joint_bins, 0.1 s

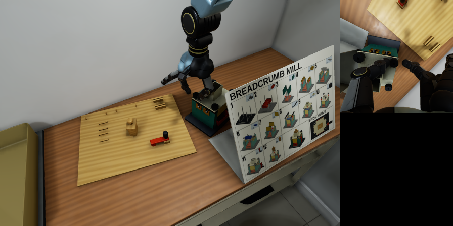R joints 5 38 7 111 -6 28 -20, 692 11 145, 5 2 -100, 90 43 6, 31, tips 0 -29 176, 30 124 157, 0 25 178, -30 122 159. Torso joints 628. Base. Camera 220 311 653, 62 -25 -74, -45 -89 -8

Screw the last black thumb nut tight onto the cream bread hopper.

128 128 128 129 128 127 128 43 128 127 129 128 128 128 128 128 128 128 128 128 128 128 128 128
